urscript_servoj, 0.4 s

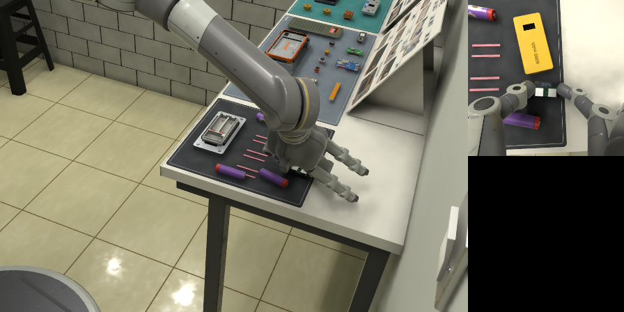R joints 21 100 -77 76 95 103 -54, 516 -538 27, 51 6 -86, 12 -99 0, 34, tips 0 -30 176, 30 125 157, 0 28 178, -30 125 157. Torso joints 863. Camera -306 -854 751, 67 39 -63, 55 -83 7
servoj([0.3727, 1.7530, -1.3509, 1.3249, 1.6518, 1.8001, -0.9399])
rq_move(197)
set_thumb([0.000, -0.030, 0.176])
set_index([0.030, 0.125, 0.157])
set_middle([0.000, 0.028, 0.178])
set_ring([-0.030, 0.125, 0.157])
set_torso([0.863])

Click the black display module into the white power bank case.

servoj([0.3687, 1.7449, -1.3517, 1.3347, 1.6424, 1.8067, -0.9445])
rq_move(230)
set_thumb([0.000, -0.023, 0.174])
set_index([0.030, 0.119, 0.162])
set_middle([0.000, 0.019, 0.175])
set_ring([-0.030, 0.119, 0.162])
